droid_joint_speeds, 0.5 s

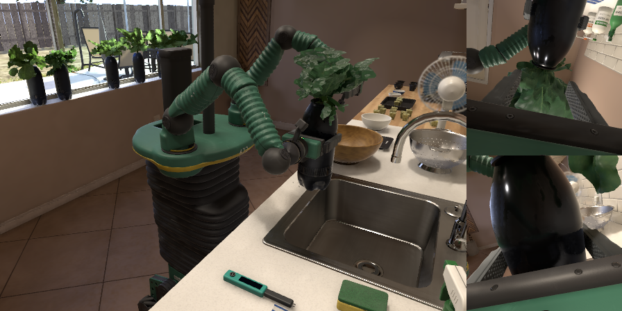R joints 5 44 -12 90 -94 -106 45, 542 -52 236, 0 100 0, 100 0 0, 104. L joints 19 26 6 97 83 95 56, 530 51 345, 11 -99 0, 99 11 0, 74. Torso joints 637. Base. Camera 948 -1015 588, -56 73 -39, 79 61 1

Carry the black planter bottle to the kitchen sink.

[0.01, 0.00, 0.00, 0.00, 0.00, -0.01, 0.00, 0.15, 0.00, -0.01, 0.00, 0.01, 0.00, -0.01, 0.00, 0.33, 0.000, 0.098, 0.034, 0.215]
